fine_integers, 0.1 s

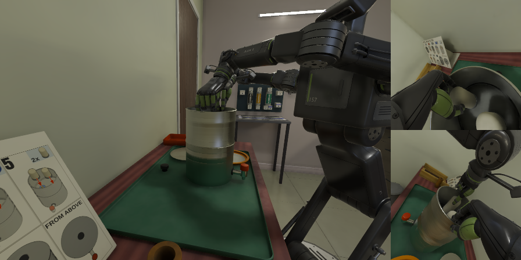R 437 -199 281, 20 16 -97, 73 63 26, 0, tips 16 41 124, 24 53 126, 6 54 125, -10 43 56, -22 42 51. L 541 -104 268, -1 -2 -100, -91 -42 2, 26, tips 15 -19 124, 15 -76 125, 7 -45 63, -10 -43 56, -22 -42 51. Base. Camera 766 503 359, -28 -93 -23, -96 28 1
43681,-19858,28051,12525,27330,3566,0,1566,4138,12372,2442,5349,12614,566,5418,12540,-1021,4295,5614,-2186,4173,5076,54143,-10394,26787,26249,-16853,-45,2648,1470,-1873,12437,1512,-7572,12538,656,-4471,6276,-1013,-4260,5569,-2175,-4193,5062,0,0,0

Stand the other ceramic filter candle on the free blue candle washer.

43660,-19837,27910,12525,27343,3561,22,1927,6709,11098,2075,3999,12065,505,4048,11823,-1055,4244,5579,-2148,4171,5068,54212,-10391,25965,26242,-16843,-52,1161,1670,-4173,11937,1812,-5372,12038,657,-4450,6287,-1047,-4198,5621,-2135,-4192,5066,3,-5,-3
